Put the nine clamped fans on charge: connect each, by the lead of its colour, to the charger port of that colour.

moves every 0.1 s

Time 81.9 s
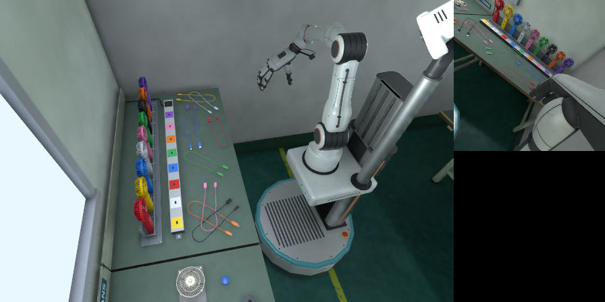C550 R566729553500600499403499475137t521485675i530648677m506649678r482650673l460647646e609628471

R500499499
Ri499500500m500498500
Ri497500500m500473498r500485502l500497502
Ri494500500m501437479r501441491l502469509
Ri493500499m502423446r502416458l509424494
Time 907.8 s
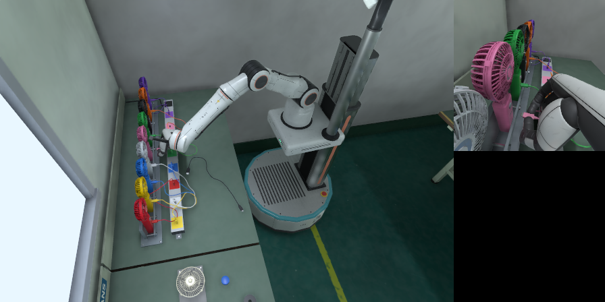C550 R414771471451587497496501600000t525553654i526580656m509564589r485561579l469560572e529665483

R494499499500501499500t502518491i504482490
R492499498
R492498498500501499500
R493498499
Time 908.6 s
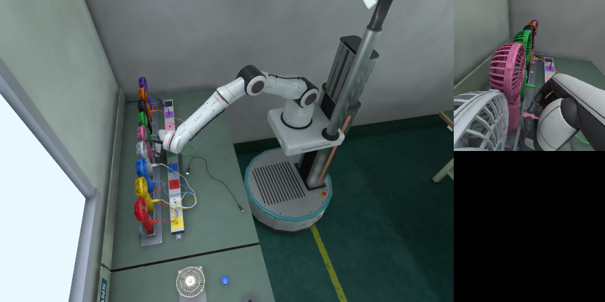C550 R409771470453588498497501600000t525553654i526580656m509564589r485561579l469560572e526670482

R500499501
hold
Rt502519490i504481489
R499498501
hold
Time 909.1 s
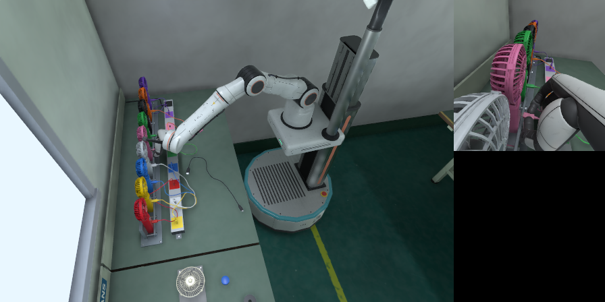C550 R409770470453588498497501600000t525553654i526580656m509564589r485561579l469560572e526670482

R499498501
R499499500
R500500500
R500500500
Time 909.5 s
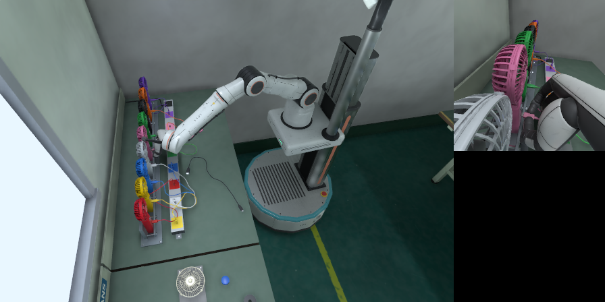C550 R408770470453588498497501600000t525553654i526580656m509564589r485561579l469560572e526670482

R500499501
R499499501
hold
hold
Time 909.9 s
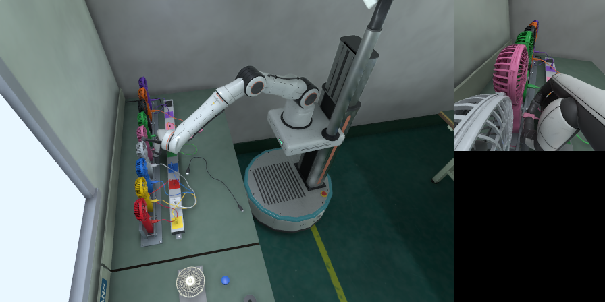C550 R408770470452588498497501600000t524553653i526580656m509564589r485561579l469560572e526671482

hold
hold
hold
hold
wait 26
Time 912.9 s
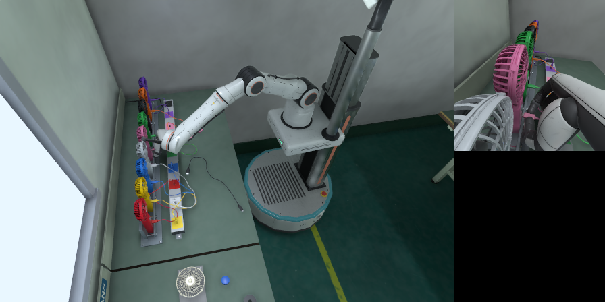C550 R408770470452588498497501600000t524553653i526580656m509564589r485561579l469560572e526671482

R499500500
Rt504522489i505478487
R498500500t504523488
R497499500i505477486
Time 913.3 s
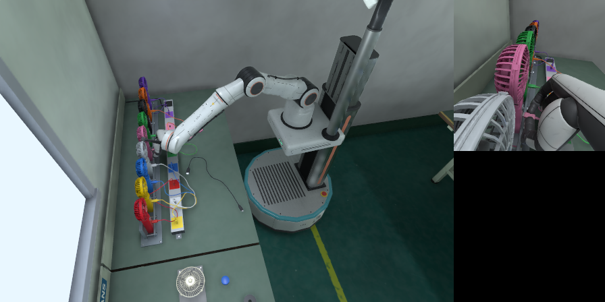C550 R408771469452588498497501600000t523553653i526580656m509564589r485561579l469560572e526671482

R497499500
R497499500
R496499500
R496499500
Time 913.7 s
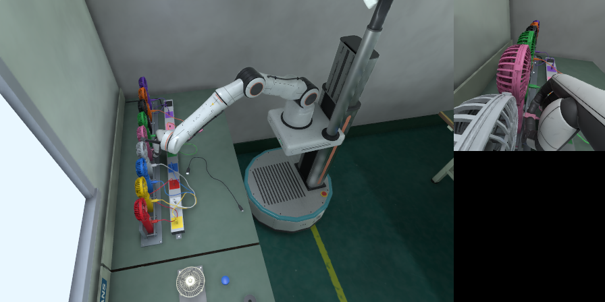C550 R407771469452588498497501600000t522554653i526580656m509564589r485561579l469560572e525672482

R496499500
R497499500
hold
hold
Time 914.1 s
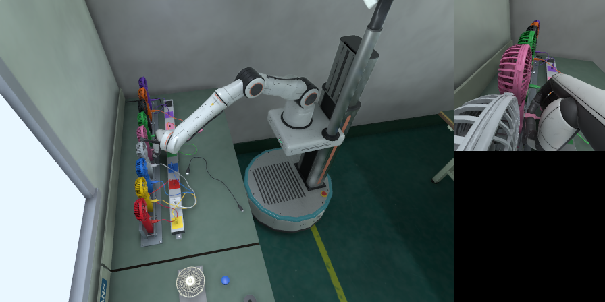C550 R406771469452588498497501600000t521554652i526580656m509564589r485561579l469560572e525672482

hold
hold
hold
hold
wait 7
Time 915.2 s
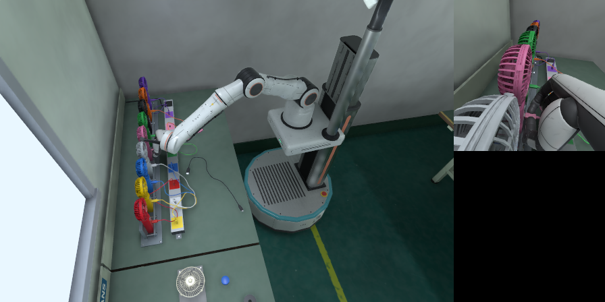C550 R406771469452588498497501600000t521555652i526580656m509564589r485561579l469560572e525673482

hold
hold
hold
hold
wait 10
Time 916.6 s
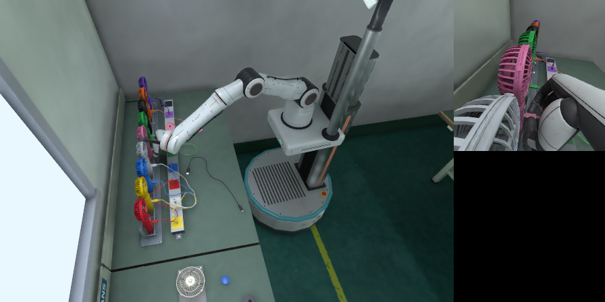C550 R406771469452588498497501600000t520555652i526580656m509564589r485561579l469560572e525672482

hold
hold
R498499499
R497499499
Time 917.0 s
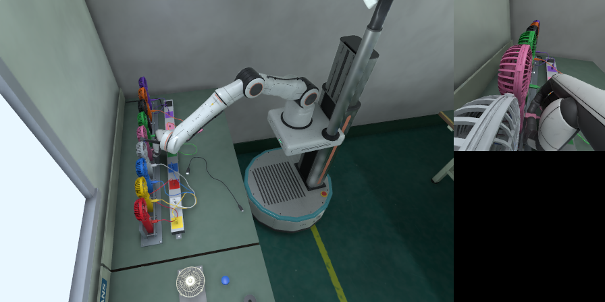C550 R406771469452588498497501600000t520555652i526580656m509564589r485561579l469560572e525673482

R496498498t507521490i505477486
R496498498
R495499498
R495499497t508520491i505478487
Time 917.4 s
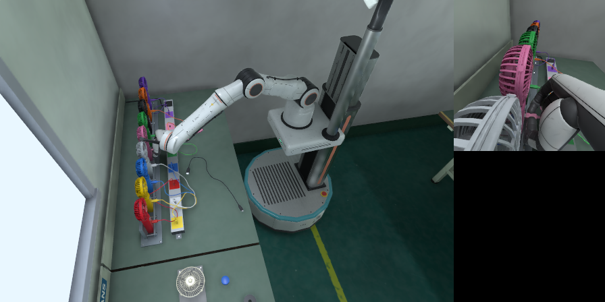C550 R406771469452588498498501600000t519555651i526581656m509564589r485561579l469560572e525673482

R494498497
hold
R495499497
hold
